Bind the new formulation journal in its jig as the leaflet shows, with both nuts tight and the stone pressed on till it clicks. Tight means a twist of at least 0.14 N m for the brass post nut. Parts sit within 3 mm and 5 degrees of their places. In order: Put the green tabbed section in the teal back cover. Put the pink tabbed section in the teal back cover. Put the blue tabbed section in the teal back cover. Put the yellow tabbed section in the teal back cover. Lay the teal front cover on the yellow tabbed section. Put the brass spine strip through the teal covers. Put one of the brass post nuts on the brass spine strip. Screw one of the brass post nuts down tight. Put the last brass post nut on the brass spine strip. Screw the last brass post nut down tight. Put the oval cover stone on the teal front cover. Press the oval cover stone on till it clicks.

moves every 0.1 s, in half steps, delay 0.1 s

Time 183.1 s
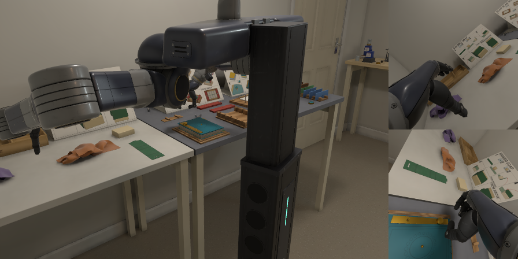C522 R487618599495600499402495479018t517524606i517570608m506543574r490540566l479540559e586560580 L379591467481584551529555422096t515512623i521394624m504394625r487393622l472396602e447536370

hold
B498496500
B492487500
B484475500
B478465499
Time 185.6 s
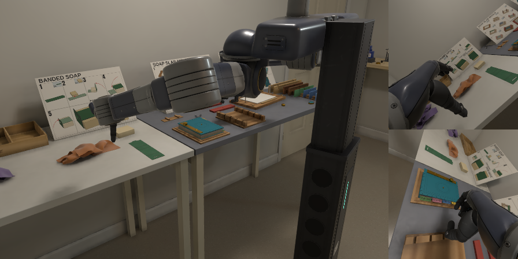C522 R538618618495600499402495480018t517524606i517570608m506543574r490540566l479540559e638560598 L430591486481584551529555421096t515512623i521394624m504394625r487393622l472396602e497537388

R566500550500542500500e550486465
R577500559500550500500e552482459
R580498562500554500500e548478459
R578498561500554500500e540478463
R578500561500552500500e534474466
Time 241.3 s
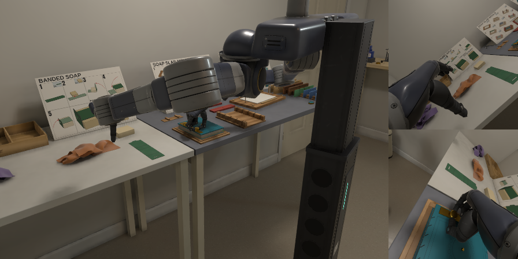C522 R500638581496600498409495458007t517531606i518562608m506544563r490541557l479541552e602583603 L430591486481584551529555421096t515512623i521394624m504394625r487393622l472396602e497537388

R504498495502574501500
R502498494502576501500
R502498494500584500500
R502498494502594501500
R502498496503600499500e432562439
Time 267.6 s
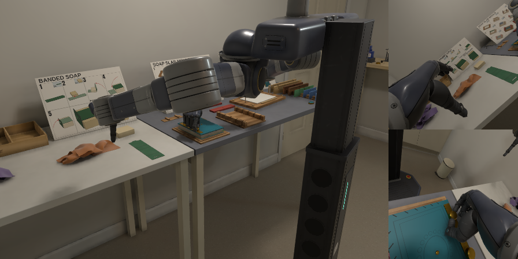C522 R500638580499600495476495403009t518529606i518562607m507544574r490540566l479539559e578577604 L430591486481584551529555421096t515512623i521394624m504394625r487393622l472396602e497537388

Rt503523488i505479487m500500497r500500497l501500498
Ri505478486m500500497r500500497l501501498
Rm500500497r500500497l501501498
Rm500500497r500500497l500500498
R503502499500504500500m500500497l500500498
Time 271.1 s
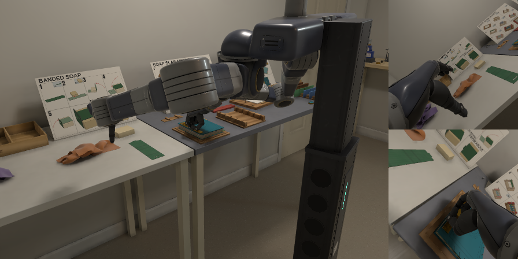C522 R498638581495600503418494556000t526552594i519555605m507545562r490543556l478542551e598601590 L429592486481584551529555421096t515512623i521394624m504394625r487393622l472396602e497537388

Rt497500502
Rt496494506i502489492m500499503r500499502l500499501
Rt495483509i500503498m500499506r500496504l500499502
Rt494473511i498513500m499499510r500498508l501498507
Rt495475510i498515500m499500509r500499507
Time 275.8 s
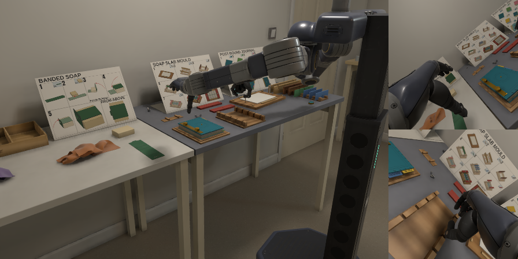C522 R561619648495600503419494558018t517524606i517571608m506544574r490540566l479539559e654595662 L491591552481584551529555421096t515512623i521394624m504394625r487393622l472396602e558537455

B496438500
B496442500
B496446500
B497451500
B497457500
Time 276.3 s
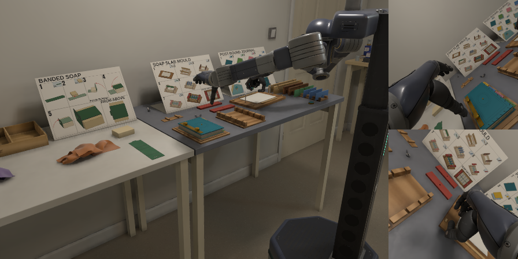C522 R584619673495600503419494558018t517524606i517571608m506544574r490540566l479539559e676595687 L514591578481584551529555421096t515512623i521394624m504394625r487393622l472396602e581537480

B497464500
B498470500
B499477500
B499485500
B499492500
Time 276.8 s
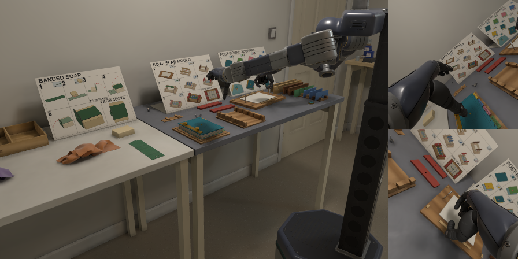C522 R597619687495600503419494558018t517524606i517571608m506544574r490540566l479539559e689595701 L527591592481584551529555421096t515512623i521394624m504394625r487393622l472396602e594537494

hold
hold
hold
hold
hold
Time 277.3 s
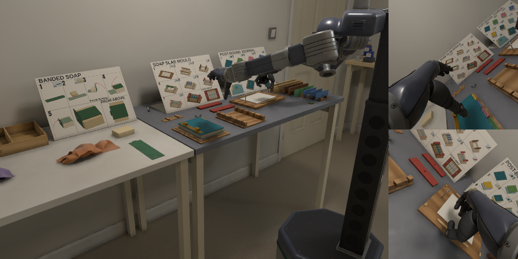C522 R598619688496600503418494558018t517524606i517571608m506544574r490540566l479539559e691595703 L528591593481584551529555421096t515512623i521394624m504394625r487393622l472396602e595537495

hold
hold
hold
hold
Li499500500m500507500r500502500
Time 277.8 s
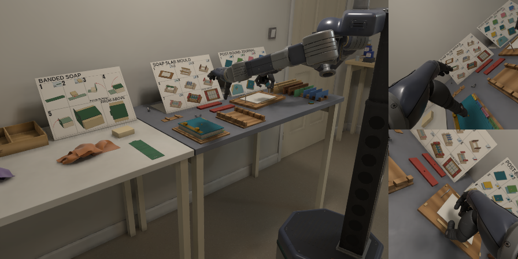C522 R598619688496600503419494558018t517524606i517571608m506544574r490540566l479539559e691595703 L528591593481584551529555421096t515512623i521394624m504394625r487393622l472396602e595537495

Li497500500m500533494r500520501l501508504
Li495500500m501556473r501552487l503537506
Li495500500m502552456r502563457l507561486
Lm502529460r502544447l507555457
Lm501509477r502516459l505528452
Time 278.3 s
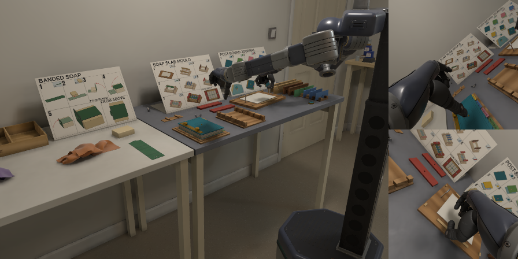C522 R598619688496600503419494558018t517524606i517571608m506544574r490540566l479539559e691595703 L528591593481584551529555421073t515512623i516395624m505453592r489455596l475447601e595537495

Lm501503492r501502486l501504471
Lm500501494r500500498l500499491
Lm500500496r500500498l500500498
Lr500499496l500500498
Lr500499497
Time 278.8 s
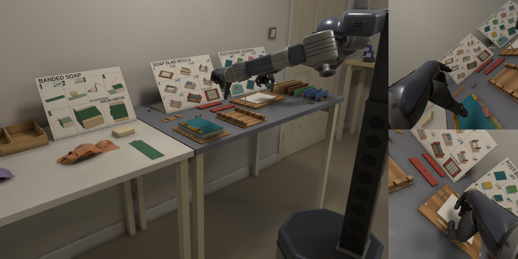C522 R598619688496600503419494558018t517524606i517571608m506544574r490540566l479539559e691595703 L528591593481584551529555421072t515512623i515395624m506457575r490460568l479461561e595537495

hold
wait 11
Re499522482
Re496548459
Re492556447
Re492552442
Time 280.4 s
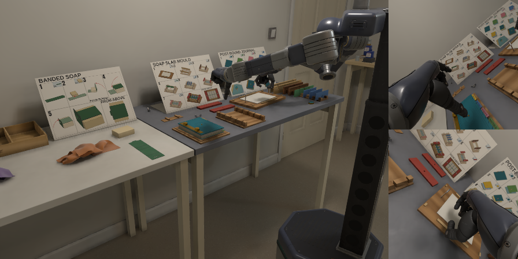C522 R598619688495600503418495558018t517524606i517571608m506544574r490540566l479539559e690600699 L528591593481584551529555421072t515512623i515395624m506457574r490460566l479461559e595537495

Re488548441
Re487542443
Re487536444
Re486532446
Re485528448
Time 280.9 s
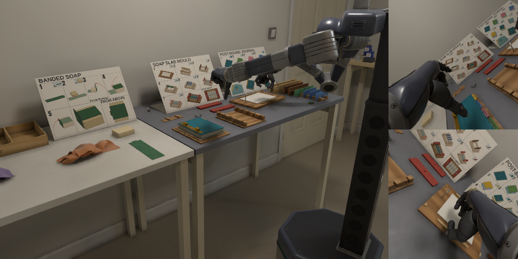C522 R598619688496600503419495558018t517524606i517571608m506544574r490540566l479539559e687612683 L528591593481584551529555421072t515512623i515395624m506457574r490460566l479461559e595537495

Re484522450
R509496504e493518456 L510498507t500495502i500511502
R530492517503502503500 L530502521497500501500t500488501i500517498
R553486533506504507500 L552506537494500500500t500489501i500516497
R575480549507506509500 L572508550492498499500t500489500i500512489
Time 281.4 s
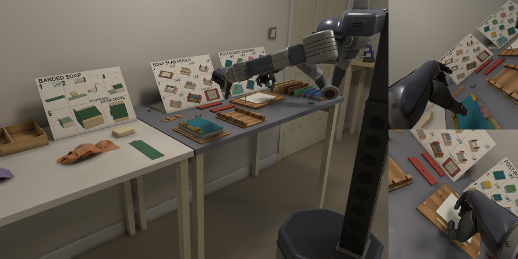C522 R601619690495600504419493558018t517524606i517571608m506544574r490540566l479539559e686618670 L531592595481584551529554421062t515507624i515405625m506457574r490460566l479461559e596536495

R585476556509506510500 L585510560492498499500t500491495i501512485
R589474557509506508500 L588512563492500499500t500488488i501511487
R587474556509506508500 L586514564490500498500t500488483i501508493
R585476556509506510500 L584514564489498500500t500490486i500502498
R587476556509506510500 L584512564491498501500t500496497i500502499
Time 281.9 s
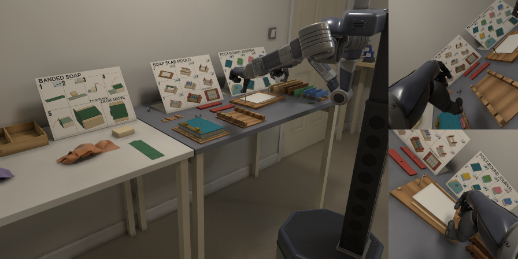C522 R623612705486598513423481562018t517524606i517571608m506544574r490540566l479539559e696623656 L552595610482588543531547417032t516488614i516425608m506457574r490460566l479461559e591531499

R589476557509506508500 L586512563492500499500t500497502i501506499m500500498r500500499l500500499
R589476557509506508500 L586512563492500499500t500498499i500501500m500499500r500500499l500500501e416498582
R587476556509508510500 L585512562492498499500t501499497m500500501r500501500l500500501e409512598
R587476556509508510500 L584510564489498500500m500500501r500500501l500500501e407540617
R587476556509506508500 L585512562489500500500t501498498e416552638
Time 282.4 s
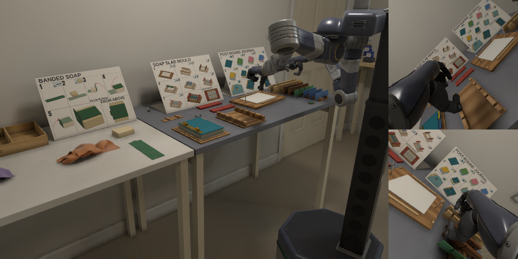C522 R647605721478595522430469564018t517524606i517571608m506544574r490540566l479539559e697623649 L576599628482592536532540414025t516482608i517428607m506456574r490460566l479461560e570531518

R587478556509506508500 L585514562489500500500t500495499i501504499m500500499r500499499l500500499e430548661
R589478557509506510500 L585514562491498501500t500499500i500501500r500500499e451542681
R590476555509506510500 L586514563491498501500t500498500i500502500e477536688
R588476554509506510500 L586512563492498499500t500501500i500498501r500500501l501500500e503538677
R588476554509508510500 L586512563492498499500i500498500e526534665
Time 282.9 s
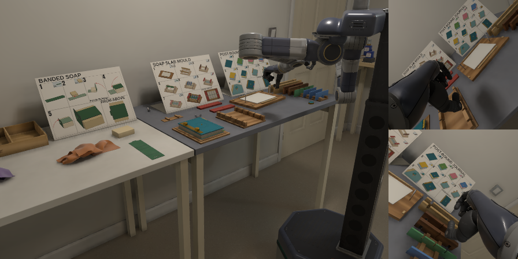C522 R670599737471590532437457564018t517524606i517571608m506544574r490540566l479539559e701622657 L599603645483595527533531411022t517479607i517429607m506456574r490460565l478461559e554544563

R588476554509508510500 L587512561491500501500m500500501e542526652
R582476552508506508500 L587512561489500500500e555522636
R569480542508506508500 L585512560490500498500e566522617
R550484530507504505500 L585514560492500499500e568524601
R525490513504502502500 L582518558492500499500e576522588
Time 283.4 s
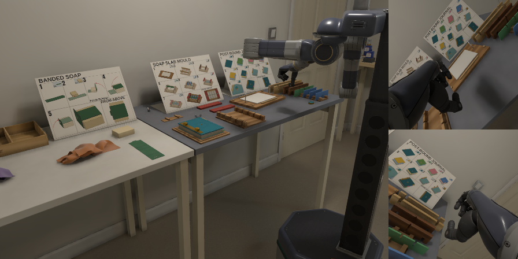C522 R693593752465585540445447564018t517524606i517571608m506544574r490540566l479539559e709619668 L623607662484597517535522409023t517480606i517427607m506456575r490460566l479461559e566552603

L581526556492500499500e578516578
L579532555492500499500
L576538556492498499500
L573548553492498499500t500499500e582526548
L572556550494500498500e581526539
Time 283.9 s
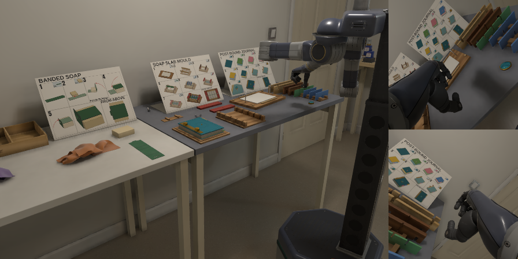C522 R696592754465584542446446564018t517524606i517571608m506544574r490540566l479539559e711618669 L645615679484598508536513408023t517480606i517427607m506456575r490460566l479461559e589558624

L567560548494500498500e581532530
L563562546492500499500e581532524
L559560545494500500500e583526520
L553554538496500498500
L541542531
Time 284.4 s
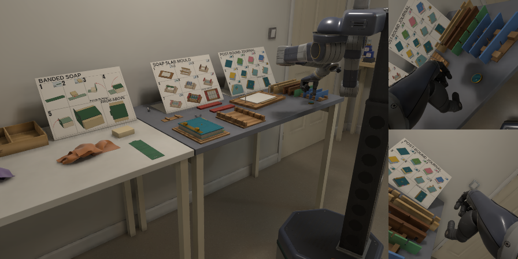C522 R696592754465584542446446564018t517524606i517571608m506544574r490540566l479539559e710617669 L664632692485599499537504407022t517479606i517427607m506456575r490460566l479461559e612566633

L528528521501500498500
L512512507
hold
hold
hold
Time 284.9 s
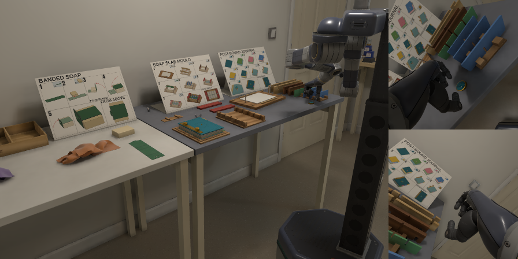C522 R696592754465584542446446564018t517524606i517571608m506544574r490540566l479539559e710618669 L671639697486599498537503407022t517479606i517427607m506456575r490460566l479461559e622569633

L501500498
hold
R500496496 L501498498
R499496493
hold
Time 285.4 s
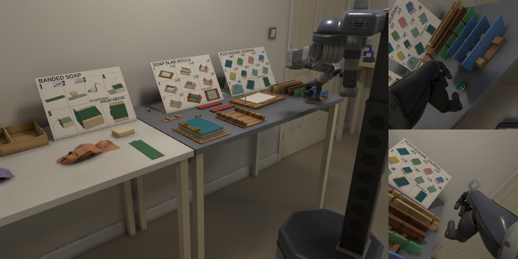C522 R696591754465584542446446564018t517524606i517571608m506544574r490540566l479539559e710618669 L671639697486599498537503407022t517479606i517427607m506456575r490460566l479461559e622570633

hold
hold
L502512501500502500500
L505524504499504502500
L503528503
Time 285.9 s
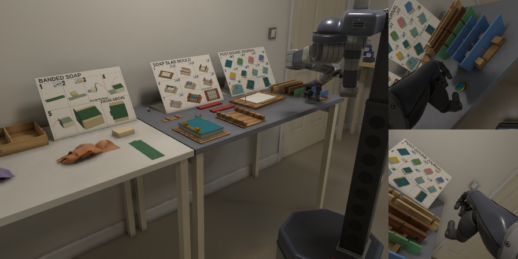C522 R696591754465584542446446564018t517524606i517571608m506544574r490540566l479539559e710618669 L671641698486599498536503407022t517479606i517427607m506456575r490460566l479461559e622570633

L502528501
L501524498
L501516498
L499508497
hold
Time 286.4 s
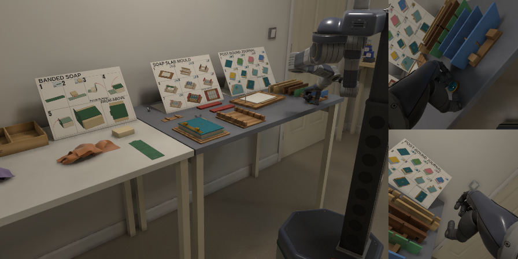C522 R696591754465584542446446564018t517524606i517571608m506544574r490540566l479539559e710618669 L671648698485599498535503407022t517479606i517427607m506456575r490460566l479461559e625574632

hold
hold
Lt500501500
L500498496
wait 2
Lt500496500i500504500
Lt500495500i500505500
hold
Lt501497500i501505500
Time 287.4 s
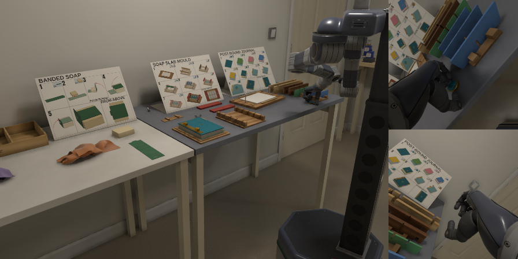C522 R696591754465584542446446564018t517524606i517571608m506544574r490540566l479539559e710618669 L671648698485599498535503406019t517477606i517430607m506456575r490460566l479461559e625574632

Li501505500
Lt501499500
Lt500498500i500505500
Lt500499500i499500500
Lt500499499i500502499m500500499r500500499l500500499
Lt500498499i501502499m500500497r500500497l500500497
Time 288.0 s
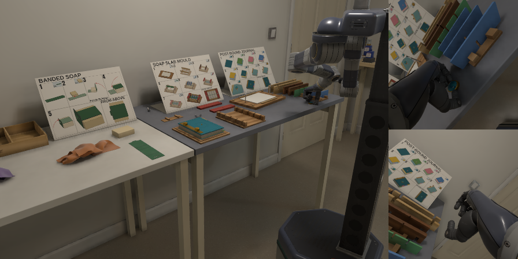C522 R696591754465584542446446564018t517524606i517571608m506544574r490540566l479539559e710618669 L671648698485599498535503406013t517474607i518436608m506456575r490460566l479461559e625574632

Lt500497499i501505499
L499492497m500500497r500500497
L499484497t500497499m500500497r500500497l501500498e497488503
L499478497i500504498m500500497l501499498e496484505
L502472496m500500497r500500497l500499498e496482505
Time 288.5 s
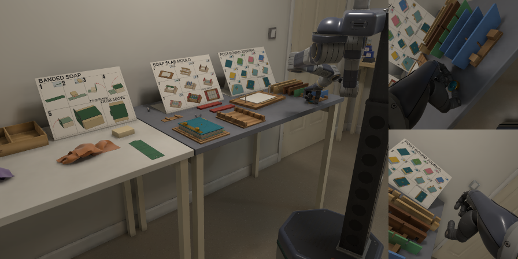C522 R696591754465584542446446564018t517524606i517571608m506544574r490540566l479539559e710618669 L671646698485599498535503406011t517472607i518436608m506456571r490460563l479461556e624573633

L502452496m500500497r500500497l500500498
L501430498i501505498m500500497l500500498
L499414497
L500410496m500499498r500499499l500499499e486458507
L501420498e491456507
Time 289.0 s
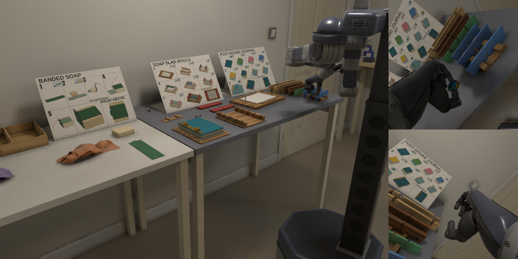C522 R696591754465584542446446564018t517524606i517571608m506544574r490540566l479539559e710618669 L671631698486599498535503407011t518472607i518436608m506456566r490460559l479460553e621566634

L501438498
L502466496m500500499r499499499
hold
hold
hold
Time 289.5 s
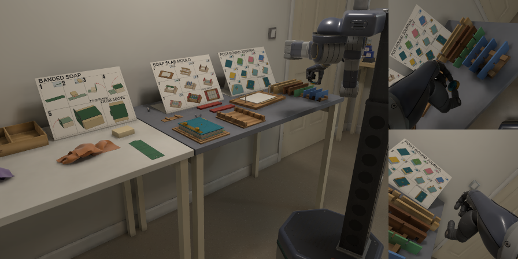C522 R696591754465584542446446564018t517524606i517571608m506544574r490540566l479539559e710618669 L671618698485599498535503406011t518472607i518436608m506455564r490459558l478459553e619559635

B501503500
B503510500
B505520501
B508531501
B510541501
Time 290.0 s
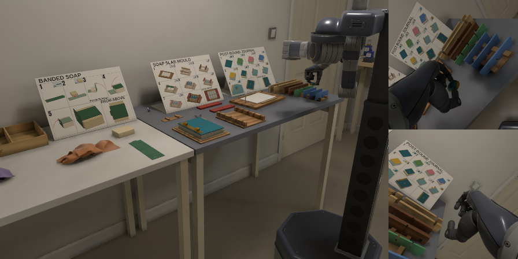C522 R691592751465584541446446564018t517524606i517571608m506544574r490540566l479539559e707618666 L667618695485599498535503407011t518472607i518436608m506455564r490459558l478459552e615559633

B512549501
B514555502
B516559502
B516562501
B516563501
